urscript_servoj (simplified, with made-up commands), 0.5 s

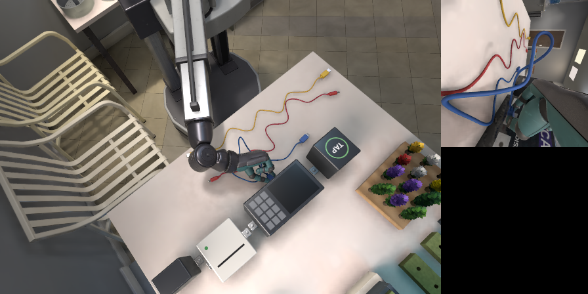R joints 23 86 159 62 -82 -155, 748 -105 45, 77 22 -60, -27 96 0, 0, tips 15 37 121, 16 62 122, 7 33 70, -8 29 64, -17 31 56. Torso joints 570. Base. Camera 890 -255 906, -34 8 -94, 49 87 -10
servoj([0.4088, 1.5013, 0.159, 1.0775, -1.4246, -2.7117])
rq_move(255)
set_thumb([0.015, 0.037, 0.121])
set_index([0.016, 0.062, 0.122])
set_middle([0.007, 0.033, 0.070])
set_ring([-0.008, 0.029, 0.064])
set_little([-0.017, 0.031, 0.056])
set_torso([0.570])
set_base([0.000, 0.000, 0.0000])

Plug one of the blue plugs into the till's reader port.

servoj([0.4136, 1.4998, 0.158, 1.0843, -1.4373, -2.7280])
set_thumb([0.019, 0.067, 0.106])
set_index([0.021, 0.033, 0.111])
set_little([-0.017, 0.031, 0.057])
set_base([0.000, 0.000, 0.0006])
